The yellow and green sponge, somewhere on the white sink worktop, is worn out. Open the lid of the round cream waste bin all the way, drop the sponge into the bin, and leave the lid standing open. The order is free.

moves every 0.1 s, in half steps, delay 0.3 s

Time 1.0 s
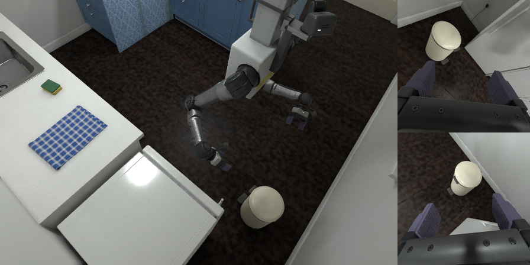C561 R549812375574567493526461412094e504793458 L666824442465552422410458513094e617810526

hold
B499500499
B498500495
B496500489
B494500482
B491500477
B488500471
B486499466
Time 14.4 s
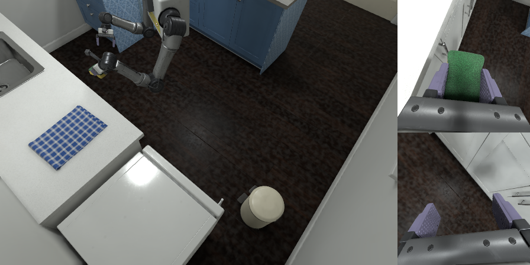C561 R347803590490579439409468474094e415810647 L359773504436570531549507587052e444800505

B489529544
B487534550
B487540556
B488545561
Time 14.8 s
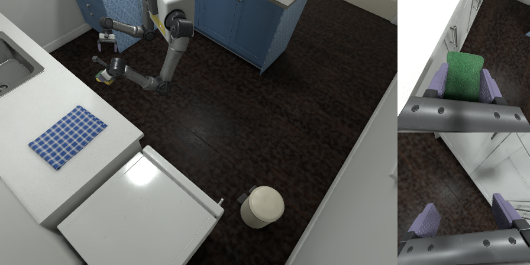C561 R355803573496579438412468466094e417810635 L375773488433570524541507591052e461800497

B489550566
B490556571
B492560574
B495565577
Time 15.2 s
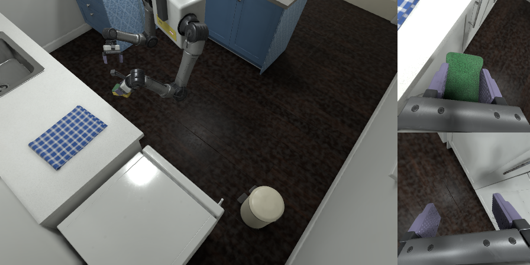C561 R372803542506579439419468451094e423810613 L406773462430570513525507597052e491800484

B498569581
B502572584
B507574586
B512574586
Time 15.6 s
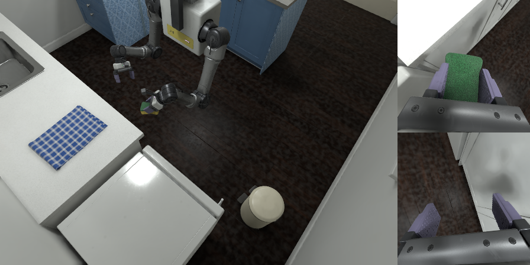C561 R401804502519579441431468435094e436810581 L452773431429570497503507600052e530800470

B517574586
B521573586
B525571586
B530568585
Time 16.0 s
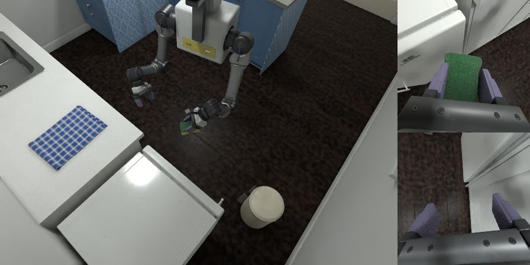C561 R441804458533579448450468420094e455810542 L508773402432570480478507597052e574800458

B533564584
B535559581
B536553577
B536548574
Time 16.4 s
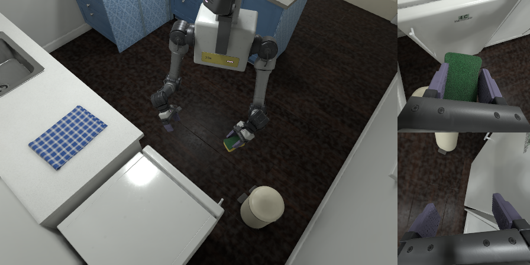C561 R487804419545579458471468410094e479810503 L566773381439570463455507589052e615800451

B536542570
B535536566
B533531561
B531527555
